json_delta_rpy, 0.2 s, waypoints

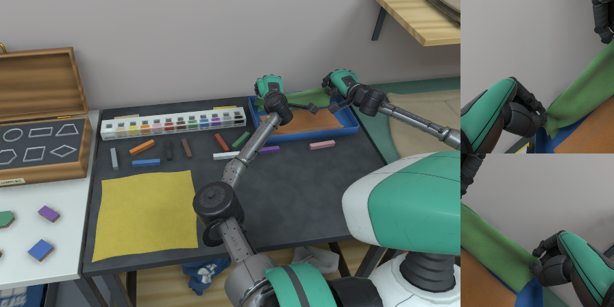R 833 -161 879, 60 -1 -80, 80 14 59, 0, tips 21 46 121, 24 58 125, 5 43 123, -13 47 121, -28 49 109. L 839 37 881, 59 -2 -81, -79 18 -58, 0, tips 17 -35 123, 21 -48 125, 3 -44 124, -12 -47 122, -27 -49 109. Base. Camera -73 355 1593, 68 -14 -72, -20 -98 1

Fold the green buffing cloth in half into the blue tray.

{"right": {"position": {"x": 0.3, "y": -0.3, "z": -0.1}, "thumb": {"thumb_x": -0.5, "thumb_y": 24.4, "thumb_z": -14.0}, "index": {"index_x": -4.1, "index_y": -18.6, "index_z": -8.0}, "middle": {"middle_x": -0.1, "middle_y": -6.2, "middle_z": -4.4}, "ring": {"ring_x": 0.0, "ring_y": 0.7, "ring_z": 0.0}, "little": {"little_x": 0.1, "little_y": 0.4, "little_z": 0.0}}, "left": {"position": {"x": 0.4, "y": 0.0, "z": -0.6}, "thumb": {"thumb_x": 2.2, "thumb_y": -32.6, "thumb_z": -16.1}, "index": {"index_x": -2.1, "index_y": 21.3, "index_z": -10.9}, "middle": {"middle_x": 2.3, "middle_y": 6.9, "middle_z": -4.4}, "ring": {"ring_x": 0.0, "ring_y": -0.3, "ring_z": 0.0}, "little": {"little_x": 0.1, "little_y": 0.0, "little_z": 0.0}}}
